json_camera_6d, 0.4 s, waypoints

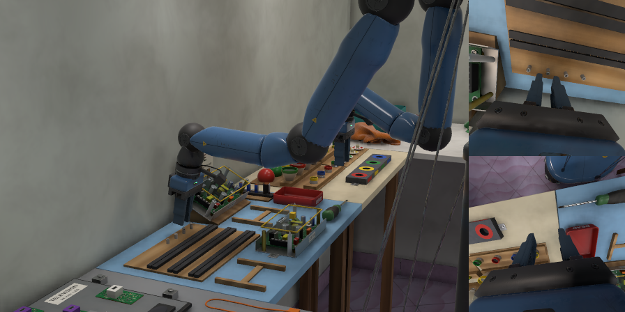R 327 11 2128, 1 97 24, -42 22 -88, 45. L -138 163 1832, -15 94 31, -44 22 -87, 20. Base. Camera 650, -1 -97 -24
{"right": {"position": [0.327, 0.011, 2.128], "rotation": [0.907, 0.094, -0.410, -0.421, 0.222, -0.880], "gripper": 0.045}, "left": {"position": [-0.138, 0.163, 1.832], "rotation": [0.888, 0.267, -0.375, -0.436, 0.222, -0.872], "gripper": 0.020}, "base": [0.000, 0.000, 0.000]}

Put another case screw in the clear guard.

{"right": {"position": [0.326, 0.011, 2.129], "rotation": [0.907, 0.102, -0.408, -0.421, 0.221, -0.880], "gripper": 0.045}, "left": {"position": [-0.139, 0.177, 1.834], "rotation": [0.892, 0.261, -0.370, -0.428, 0.222, -0.876], "gripper": 0.020}, "base": [0.000, 0.000, 0.000]}
